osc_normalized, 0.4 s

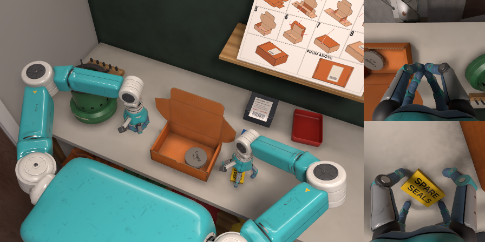R 444 -220 872, -1 0 -100, 99 14 -1, 95, tips 0 -53 123, 54 0 123, 0 55 123, -54 0 123. L 393 173 1010, 1 0 -100, -68 73 0, 5, tips 0 9 122, 6 0 122, 0 -9 122, -6 0 122. Base. Camera -163 -227 1945, 56 23 -80, 39 -92 1

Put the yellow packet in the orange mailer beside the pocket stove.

[0.000, 0.000, 0.000, 0.000, 0.000, 0.000, -0.33, 0.000, 0.000, 0.000, -0.030, 0.000, 0.000, 0.000, -0.021, -0.001, 0.031, 0.000, 0.000, 0.000, 0.000, 0.000, 0.000, 0.000, 0.000, 1.00, 0.000, 0.000, 0.000, 0.000, 0.000, 0.000, 0.000, 0.000, 0.000, 0.000, 0.000, 0.000, 0.000, 0.000, 0.000]
